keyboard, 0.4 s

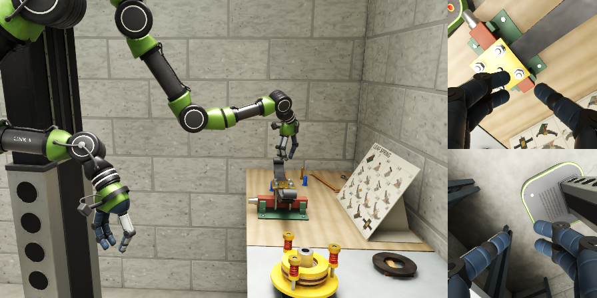R -257 419 786, 0 100 1, -87 -1 50, 26, tips 0 -22 146, 12 21 146, -12 21 146. L 262 363 1428, -2 100 -1, 73 2 68, 26, tips 0 22 146, 12 -21 146, -12 -21 146. Base. Camera 1435, 0 23 97, 100 -1 0

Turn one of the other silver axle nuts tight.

R> d3 w4 L> d3 f3 w3 x1 B 33 96 11.3
